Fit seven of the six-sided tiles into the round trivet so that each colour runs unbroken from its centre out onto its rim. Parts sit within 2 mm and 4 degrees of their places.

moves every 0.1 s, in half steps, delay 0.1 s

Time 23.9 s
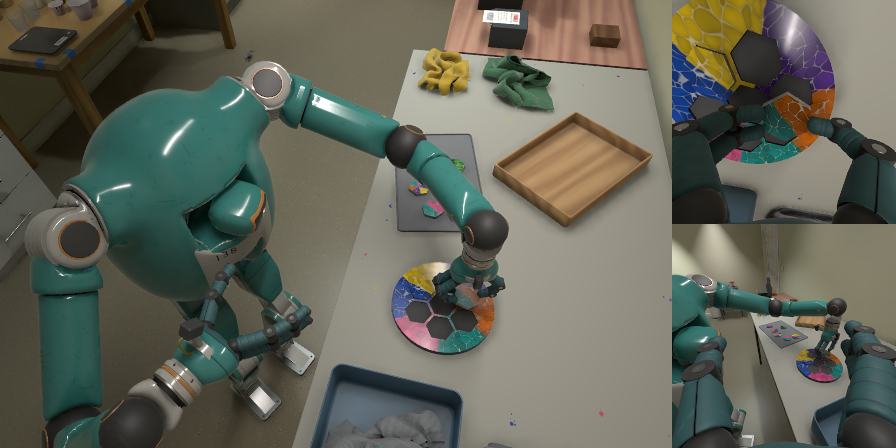C551 R466646336559506580581496441126t500425646i512574647m488574647e381697302 L556721374499600500600501507042t500532630i512473630m488473630e527675441

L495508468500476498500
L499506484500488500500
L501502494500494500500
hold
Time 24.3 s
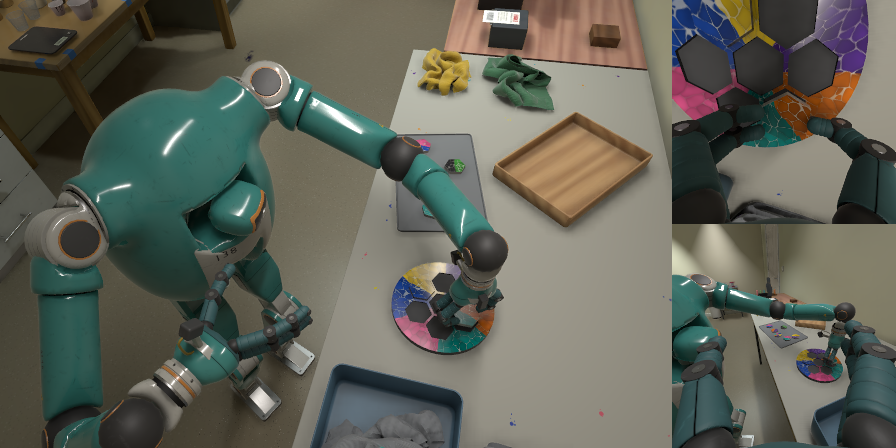C551 R466646336559506580581496441126t500425646i512574647m488574647e381697302 L555723367500600500596500527042t500532630i512473630m488473630e525675434

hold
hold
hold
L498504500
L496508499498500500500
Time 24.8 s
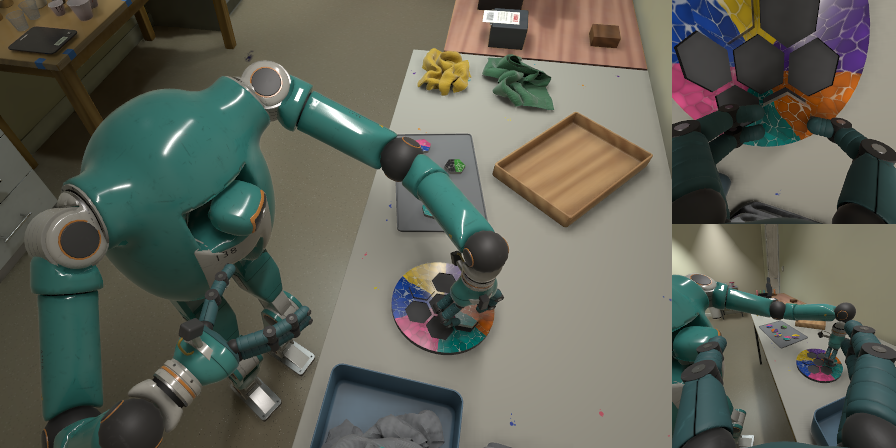C551 R466646336559506580581496441126t500425646i512574647m488574647e381697302 L555723366500600500596500529042t500532630i512473630m488473630e525675434

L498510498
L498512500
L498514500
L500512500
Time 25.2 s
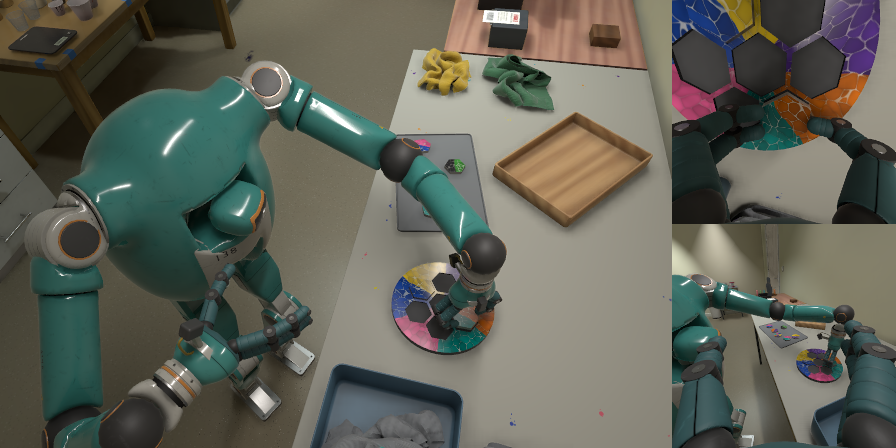C551 R466646336559506580581496441126t500425646i512574647m488574647e381697302 L554725366500600499596500529042t500532630i512473630m488473630e525676434

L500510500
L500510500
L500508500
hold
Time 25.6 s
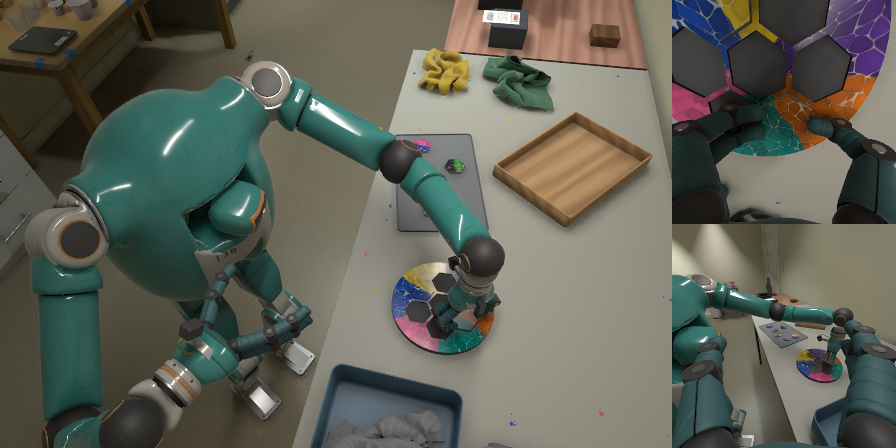C551 R466646336559506580581496441126t500425646i512574647m488574647e381697302 L554727366500600499596500529042t500532630i512473630m488473630e524677434

hold
L500500500t500496499i500503499m500503499
Lt500499500i500501500m500501500
L500498500t500502502i500498500m500498500
L500496500t500503504i500497500m500497500
L500488500t500503505i500496500m500496500
L500482500t500501501i500495502m500495502
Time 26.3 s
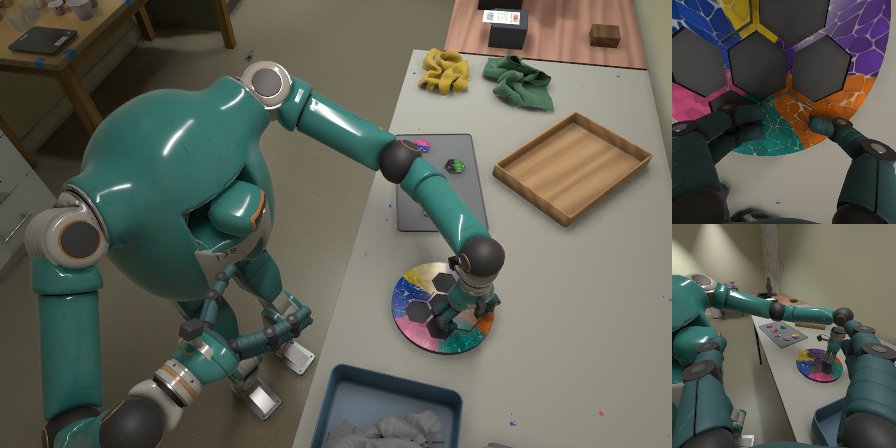C551 R466647336559506580581496441126t500425646i512574647m488574647e381697302 L554727366500600499596500529046t500535633i512471630m488471630e524677434

L499480508t500499498
L498480523500498500500t500499497i500497502m500497502
L495482545500494500500
L492484564500492500500e520500572
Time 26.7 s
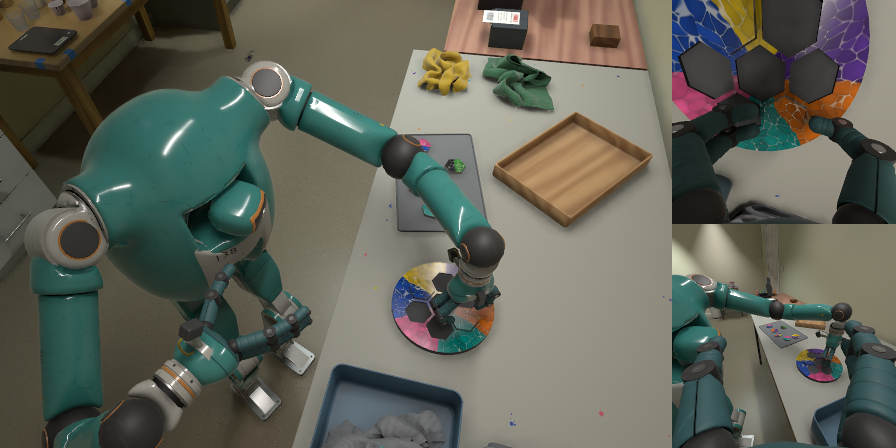C551 R466646336559506580581496441126t500425646i512574647m488574647e381697302 L554722369500600499595500530050t500534632i512467633m488467633e526676437

L490492589500490500500t500501500e524488601
L487494609500488500500e519488620
L485498618500488502500e512480626
L483500618500488502500e502480625
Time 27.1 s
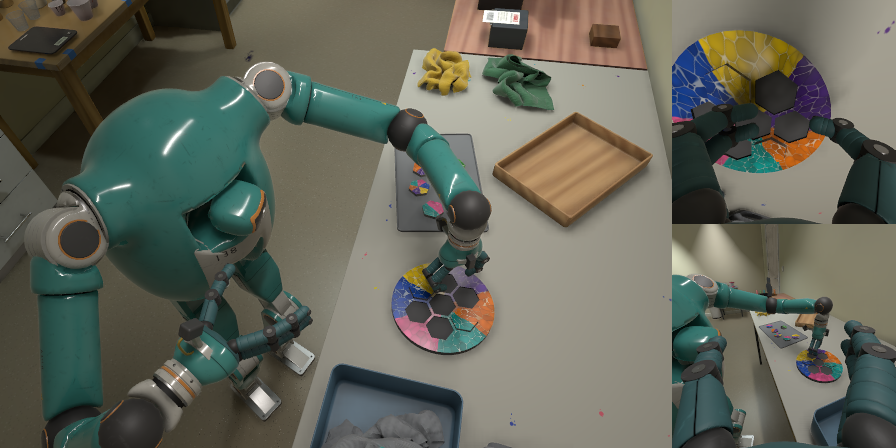C551 R466646336559506580581496441126t500425646i512574647m488574647e381696302 L552720387501600499593499536051t500535632i512466633m488466633e530675457

L484500616500488502500
L487500618500488502500
L487498618500486502500
L485500618500486502500
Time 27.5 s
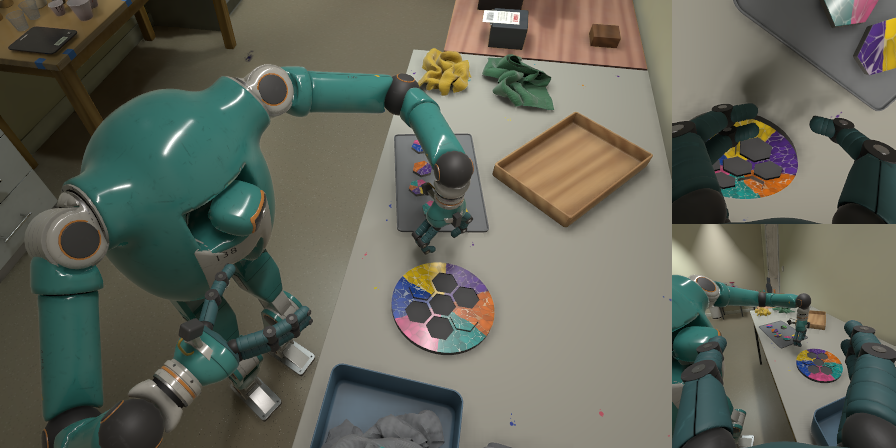C551 R466646336559506580581496441126t500425646i512574647m488574647e381697302 L548720416501600499589500546051t500535632i512466633m488466633e528671484

L485502618500488502500
L486502616500488502500
L487504618500486502500
L486506614500488500500
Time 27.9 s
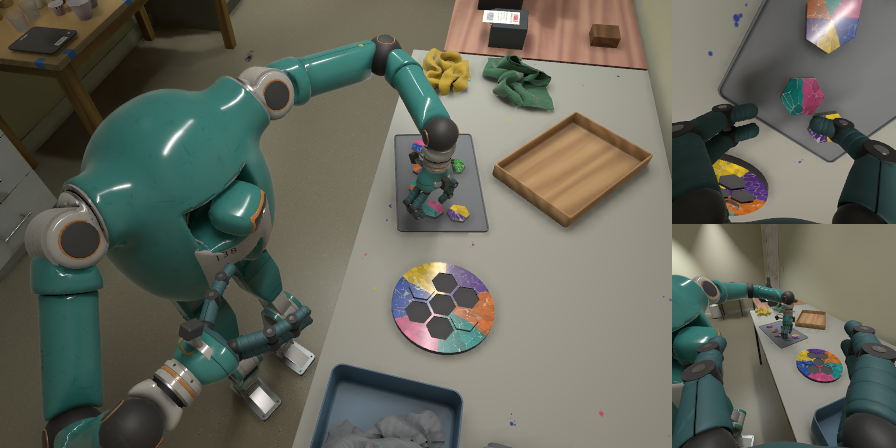C551 R466646336559506580581496441126t500425646i512574647m488574647e381697302 L545720441500600499584500554051t500535632i512466633m488466633e519660509

L486506600502490500500
L488506579502492502500
L494508552500494502500
L497506531500496500500
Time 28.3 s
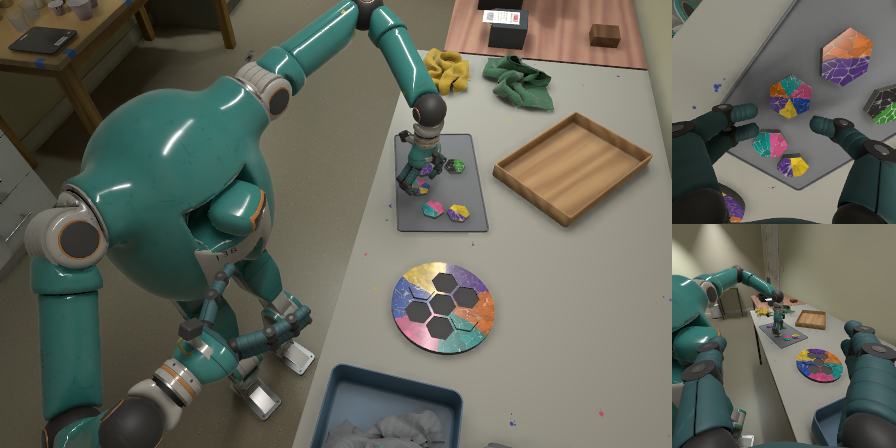C551 R466646336559506580581496441126t500425646i512574647m488574647e381697302 L542722461500600500580500560051t500535632i512466633m488466633e508636520

L498504514
hold
L500500502
hold
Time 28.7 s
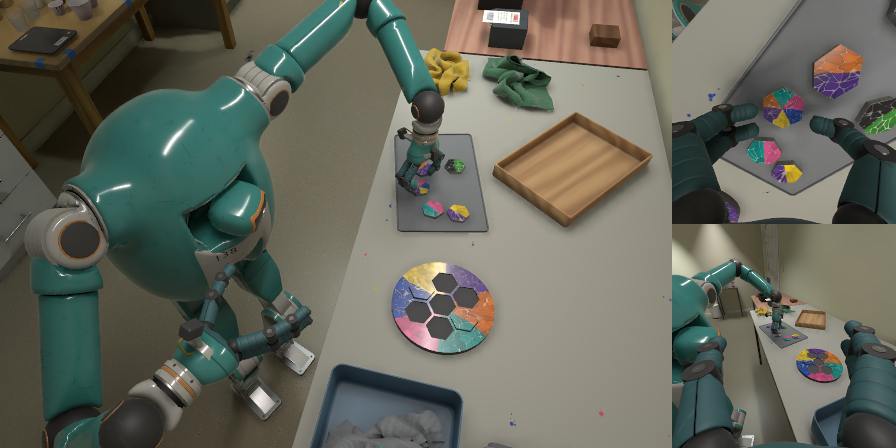C551 R466646336559506580581496441126t500425646i512574647m488574647e381697302 L542723463501600499579500561051t500535632i512466633m488466633e507628519

hold
hold
L500508500
L500518500498502502500
L500524500
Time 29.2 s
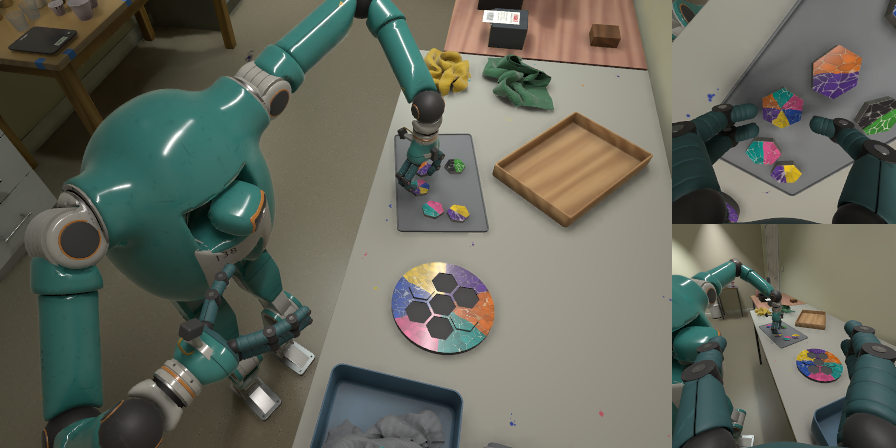C551 R466646336559506580581496441126t500425646i512574647m488574647e381697302 L542723463500600500579500561051t500535632i512466633m488466633e507628519

L500524500
L500520498
L500516498
hold
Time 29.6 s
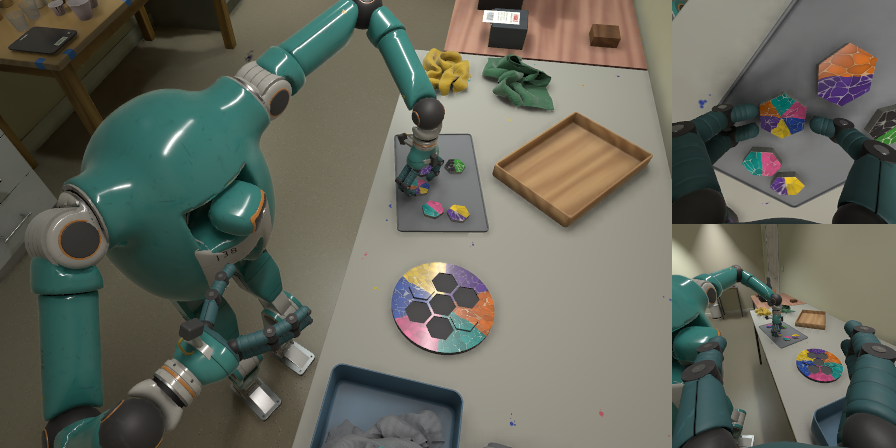C551 R466646336559506580581496441126t500425646i512574647m488574647e381697302 L542728463499600499580501561051t500535632i512466633m488466633e507636521

hold
hold
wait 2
Lt500494498i500505498m500505498
hold
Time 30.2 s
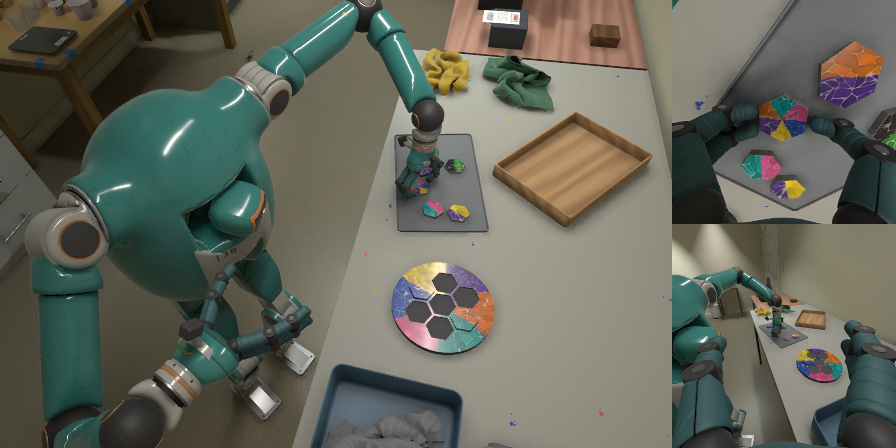C551 R466646336559506580581496441126t500425646i512574647m488574647e381697302 L542729463499600499580501561051t500535632i512467633m488467633e507638522

Lt500496498
Lt500503500i500504499m500504499
Lt500502501i500502499m500502499
Lt500499501i500503499m500503499
hold
L500498500t500497498i500502499m500502499
hold
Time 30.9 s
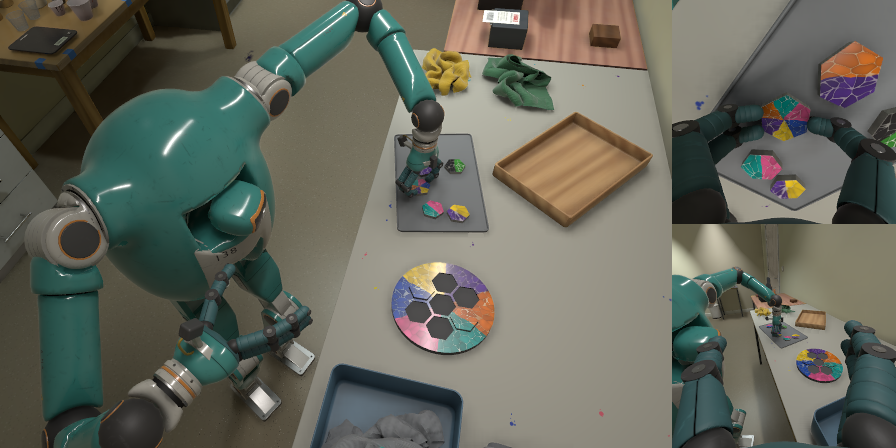C551 R466646336559506580581496441126t500425646i512574647m488574647e381697302 L542729463500600499580501561042t500532631i512472630m488472630e507638522

L500498500i500503499m500503499
L500494500t500495498i500505499m500505499
L500490500
L500486500t500494498i500506499m500506499
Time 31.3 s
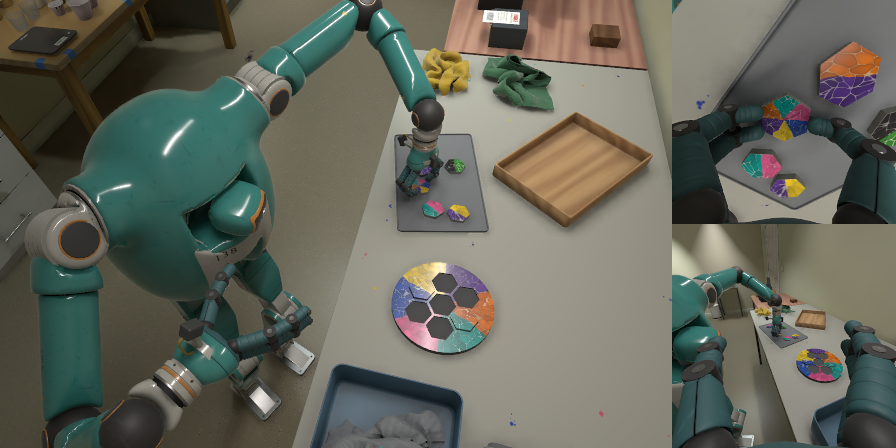C551 R466646336559506580581496441126t500425646i512574647m488574647e381697302 L542728463499600499580501561042t500532630i512473630m488473630e507637521

L500482500t500493498
L500478498500504500500
L501478492500510500500t500492497i500507498m500507498
L501480482500520500500
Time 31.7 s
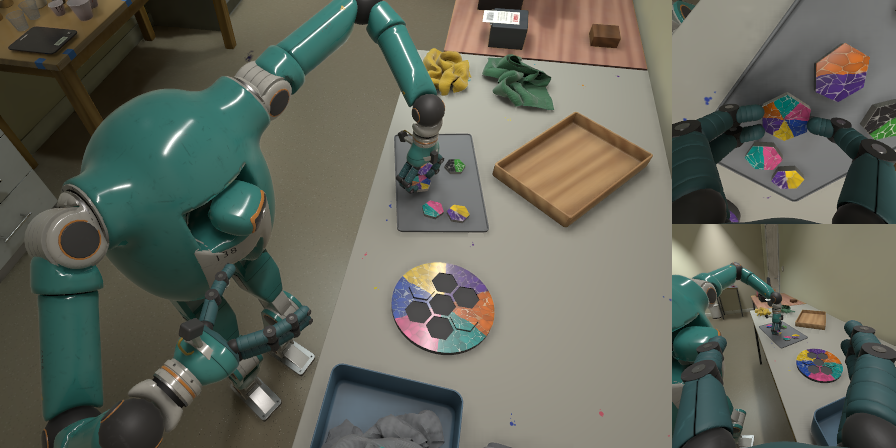C551 R466646336559506580581496441126t500425646i512574647m488574647e381697302 L542725463500600499580501560042t500532630i512473631m488473631e507631520

L501484469500532500500
L503488457500548500500
L503492445500562500500
L502496439500570500500t500491497i500508497m500508497
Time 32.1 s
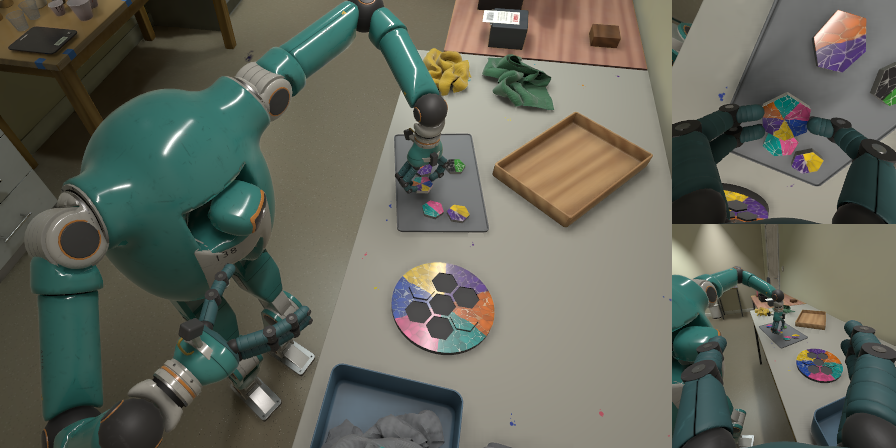C551 R466646336559506580581496441126t500425646i512574647m488574647e381697302 L542721457499600499592501539042t500532630i512473631m488473631e509640520

L502496435500572498500
L504498435500574498500
L502500437500574500500
L502500435500574500500
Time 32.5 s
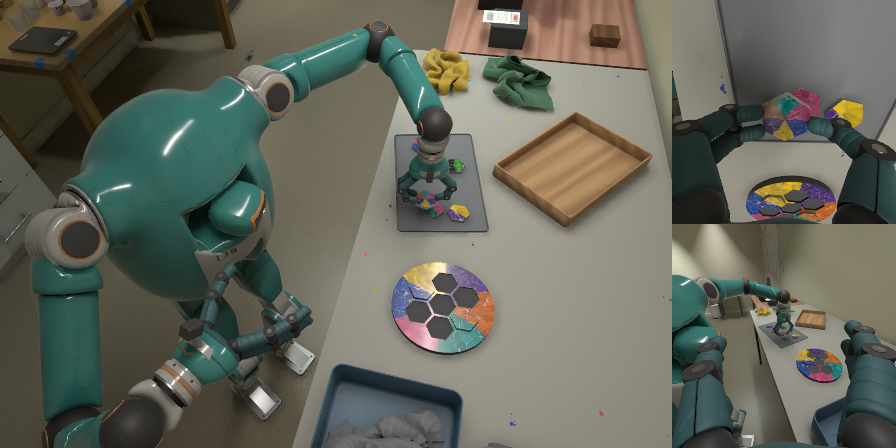C551 R466646336559506580581496441126t500425646i512574647m488574647e381697302 L542720443500600499599500486042t500532630i512473631m488473631e516655513

L502500437500572498500
L502500437500572498500
L502500437500572500500
L502500435500574500500
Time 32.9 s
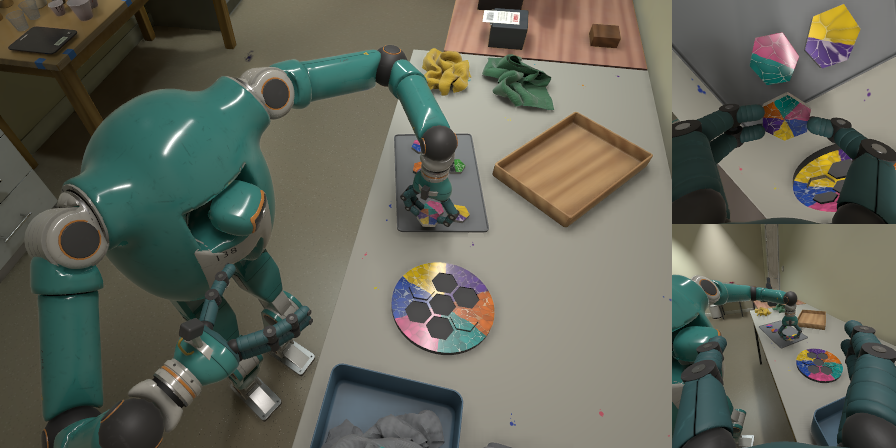C551 R466646336559506580581496441126t500425646i512574647m488574647e381697302 L543720429500600499576500436042t500532630i512473631m488473631e523664502

L502500437500574500500
L502498437500574498500
L502498437500572498500
L502500437500572500500
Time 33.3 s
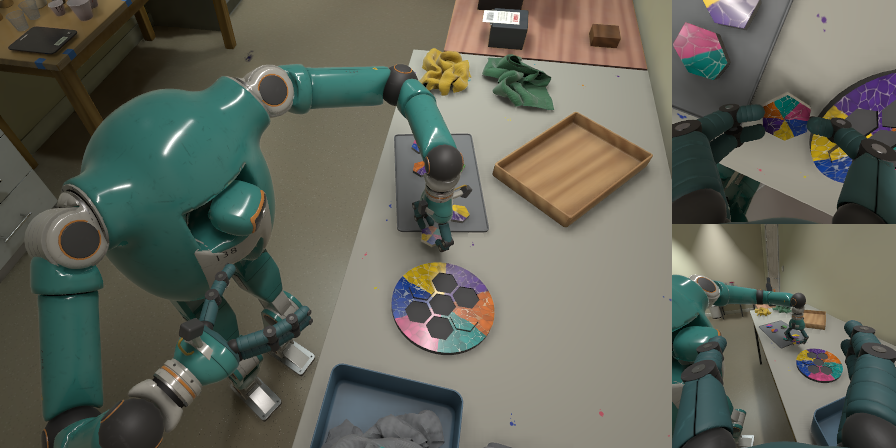C551 R466646336559506580581496441126t500425646i512574647m488574647e381697302 L543720415500600500531500405042t500532630i512473631m488473631e528668488

L504500437500572500500
L502500437500574500500
L502500437500574500500
L502500437500572500500
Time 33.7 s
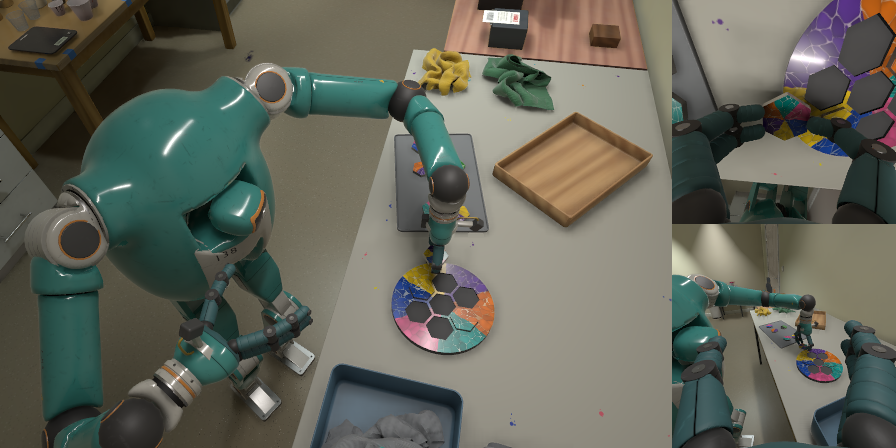C551 R466646336559506580581496441126t500425646i512574647m488574647e381697302 L544720401500600500476500403042t500532630i512473631m488473631e531669474

L502502437500574498500
L502504437500574498500
L502506437500572500500
L501506443500566500500
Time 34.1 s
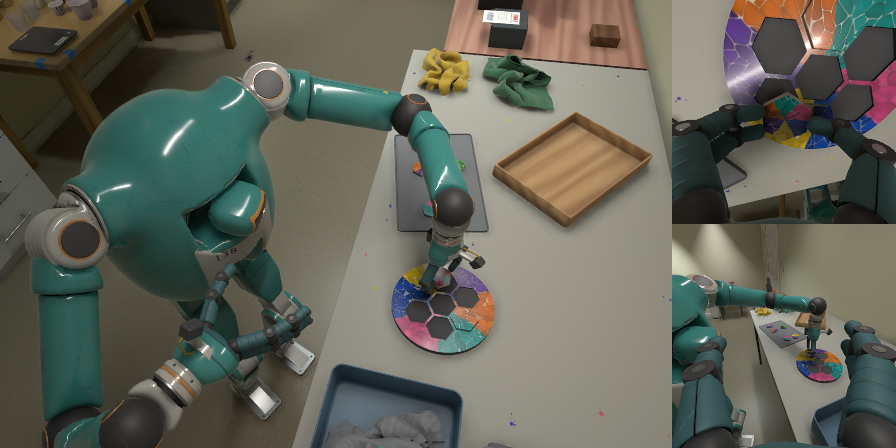C551 R466646336559506580581496441126t500425646i512574647m488574647e381697302 L544720388500600500428500430042t500532630i512473631m488473631e532669461

L501508453500556500500
L503510467500540500500
L501510480500526500500
L500506490498514500500
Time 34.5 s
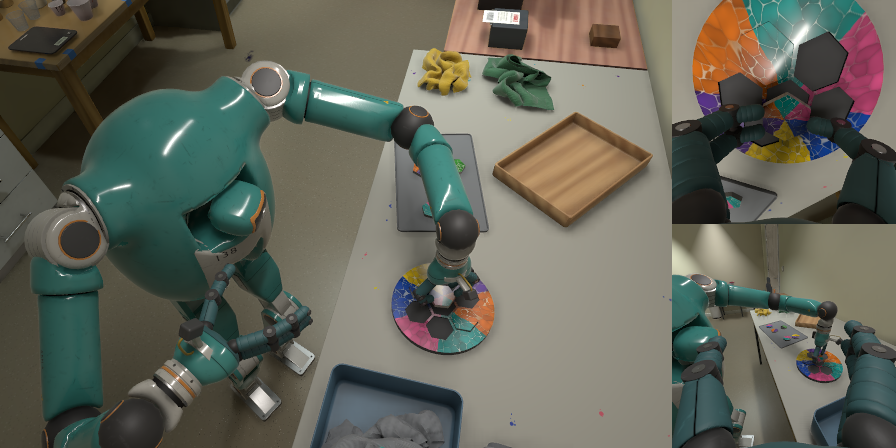C551 R466646336559506580581496441126t500425646i512574647m488574647e381697302 L545722377500600500406500465042t500532630i512473631m488473631e531668450

hold
hold
L500500500
hold
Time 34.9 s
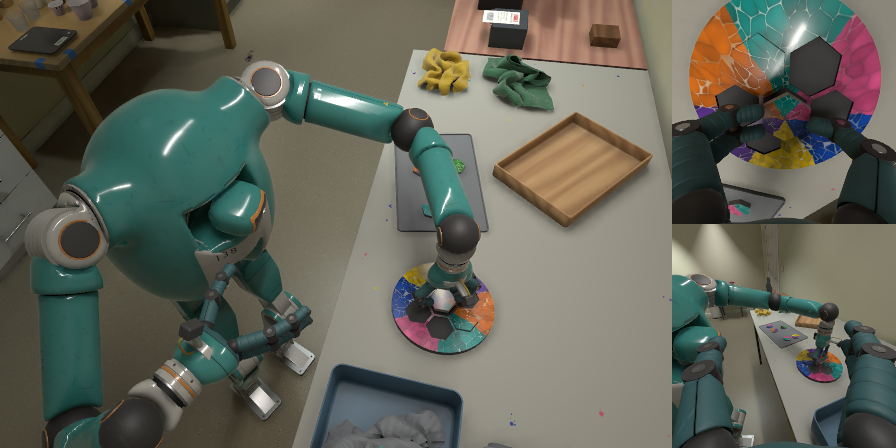C551 R466646336559506580581496441126t500425646i512574647m488574647e381697302 L545723376500600500404500471042t500532630i512473631m488473631e531668449

hold
L500502500
L502506500
L502510500
L502510500500500502500
L502510500
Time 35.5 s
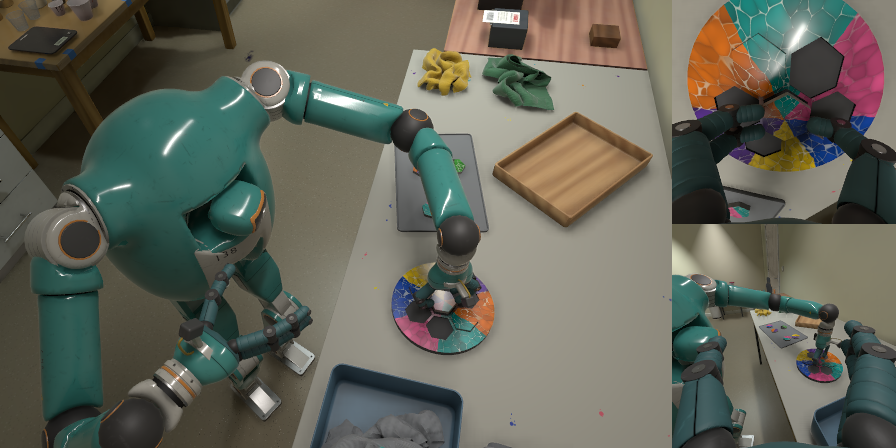C551 R466646336559506580581496441126t500425646i512574647m488574647e381697302 L545724376500600499404500471042t500532630i512473631m488473631e531669449

L500510500
L500510500
L500510500
hold
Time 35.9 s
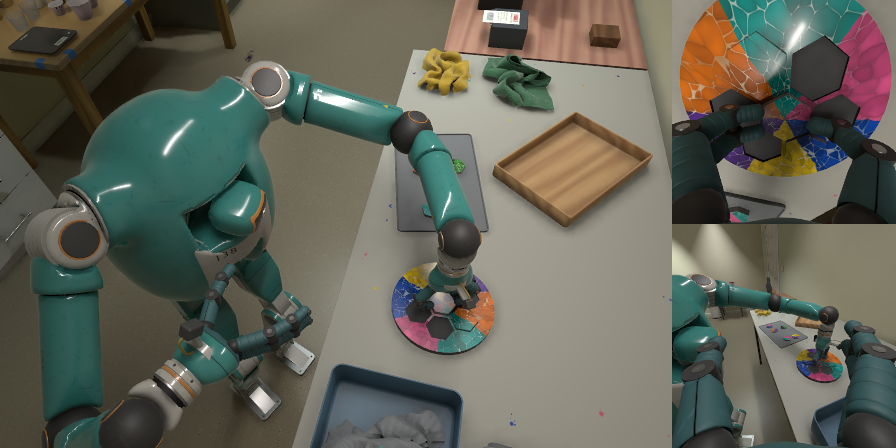C551 R466646336559506580581496441126t500425646i512574647m488574647e381697302 L545727376499600500404499471042t500532630i512473631m488473631e531670449

hold
L500502500
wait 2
Lt500495499i500504499m500504499
L500500500t500500501i500501500m500501500
L500498500t500502502i500498500m500498500
L500496500t500503504i500497500m500497500
L500490500t500503504i500496500m500496500
L500482502t500501500i500494502m500494502
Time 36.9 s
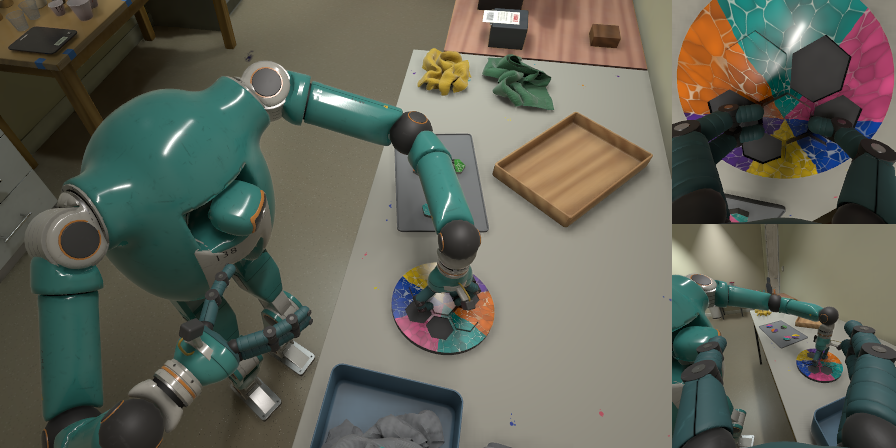C551 R466647336559506580581496441126t500425646i512574647m488574647e381697302 L545727376499600500404499471045t500534633i512472631m488472631e531670449

L504478510t500499498
L507480519
L510482539t500500499e503498534
L515486558
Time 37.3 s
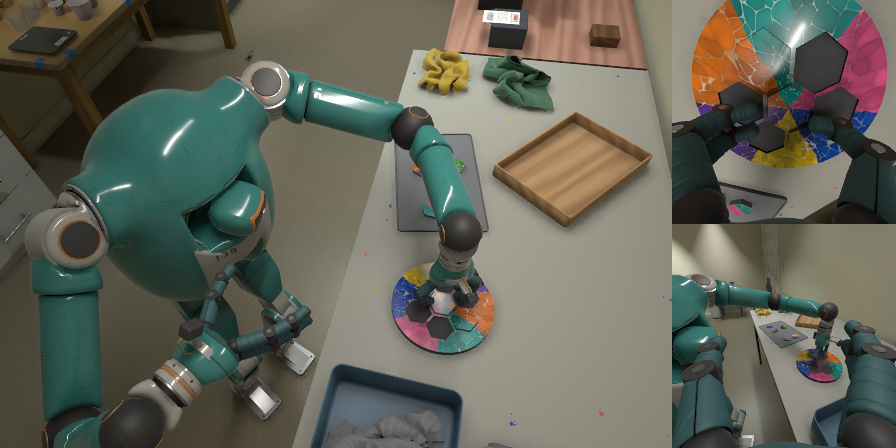C551 R466646336559506580581496441126t500425646i512574647m488574647e381697302 L546723378499600499404499471050t500534632i512466633m488466633e532668451

L523490579
L528496597500502500500
L529496603
L529498603
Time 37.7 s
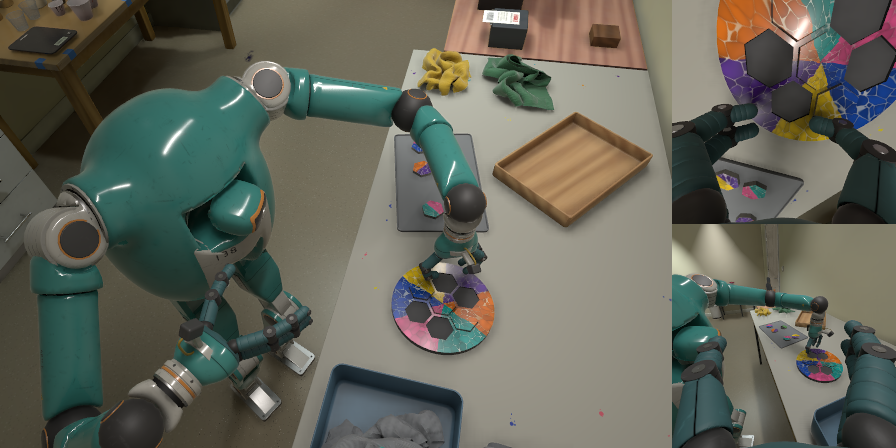C551 R466647336559506580581496441126t500425646i512574647m488574647e381696303 L550720394500600499404499471051t500535632i512466633m488466633e532666467

L529500605
L531502604500502500500
L529504605
L528504601
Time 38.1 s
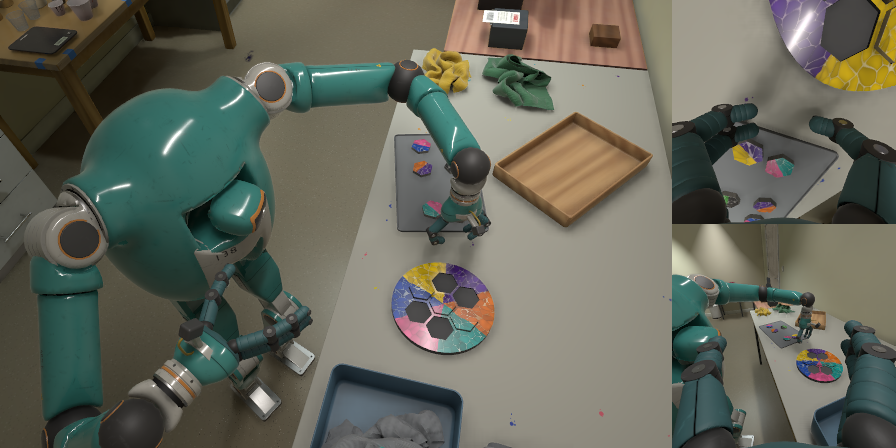C551 R466646336559506580581496441126t500425646i512574647m488574647e381696303 L557720417500600499404500472051t500535632i512466633m488466633e529661487

L524506587
L519506568500502502500
L513508544
L508506527500500500500
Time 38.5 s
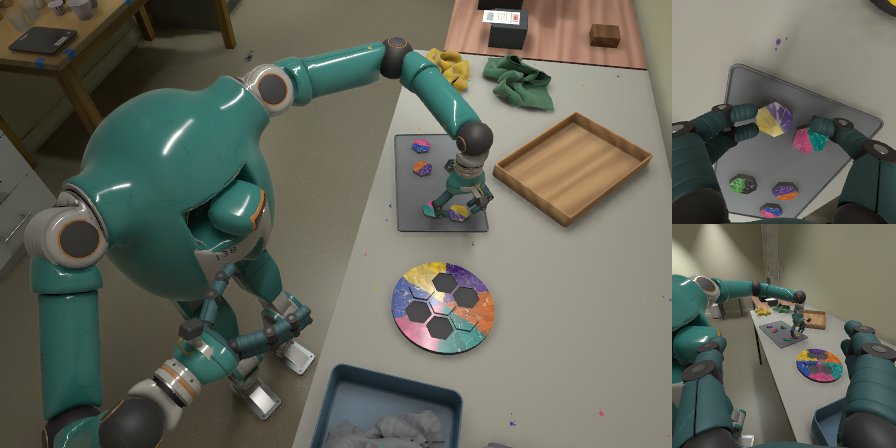C551 R466646336559506580581496441126t500425646i512574647m488574647e381696303 L562721436500600499404499473051t500535632i512466633m488466633e525655500

L504502512
L501500504
hold
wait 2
L500510500
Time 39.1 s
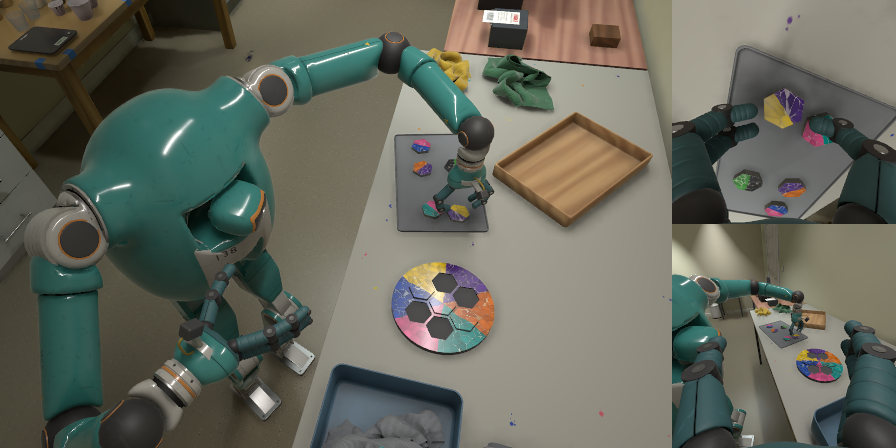C551 R466646336559506580581496441126t500425646i512574647m488574647e381696303 L563722440500600499404499473051t500535632i512466633m488466633e523654502

L498518500502502500500
L498524502
L500524502502500498500
L500522502
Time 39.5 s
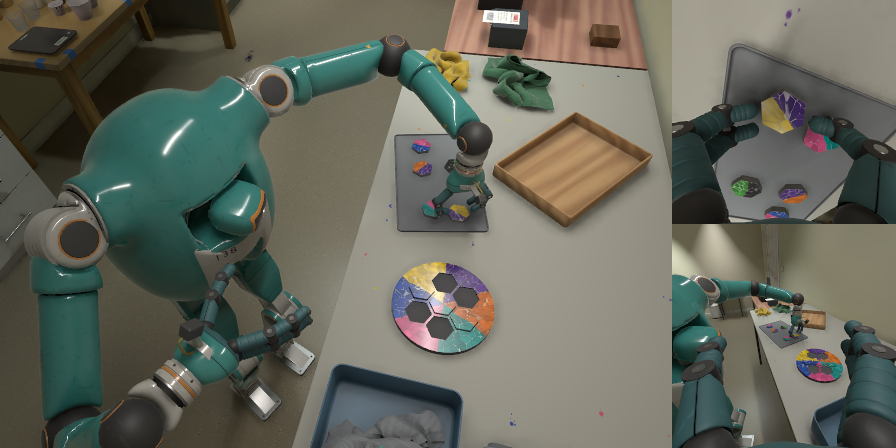C551 R466646336559506580581496441126t500425646i512574647m488574647e381696303 L563726440500600500403500474051t500535632i512466633m488466633e524656502

L500518500
L500510500
hold
hold
